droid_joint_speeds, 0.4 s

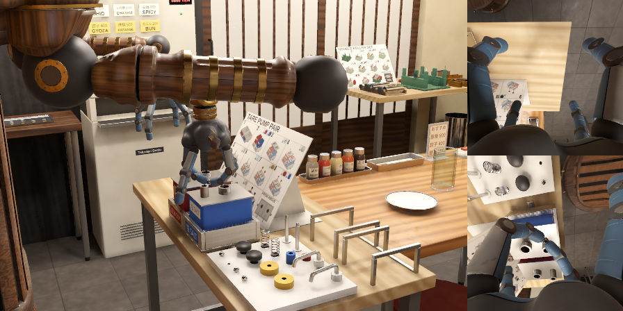R joints 23 86 -98 128 80 -86 -20, 454 35 167, 3 2 -100, -57 82 0, 10, tips 0 -15 162, 132 0 168, 0 15 162, -132 0 168. L joints 93 87 -93 115 86 -88 -23, 498 570 194, 1 -1 -100, -70 71 -1, 176, tips 0 98 179, 97 0 179, 0 -98 179, -98 0 179. Torso joints 324. Base. Camera -25 -1191 639, 39 87 -29, 91 -42 -2

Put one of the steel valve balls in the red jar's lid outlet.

[-0.54, 0.00, 0.10, -0.47, 0.12, -0.02, 0.04, 0.96, 0.000, 0.000, 0.000, 0.000, 0.000, 0.000, 0.000, 0.000, 0.000, 0.000, 0.000, 0.000, 0.00, 0.00, 0.00, 0.00, 0.00, 0.00, 0.00, 0.10, 0.000, 0.000, 0.000, 0.000, 0.000, 0.000, 0.000, 0.000, 0.000, 0.000, 0.000, 0.000, -0.001, 0.000, 0.000, 0.000]
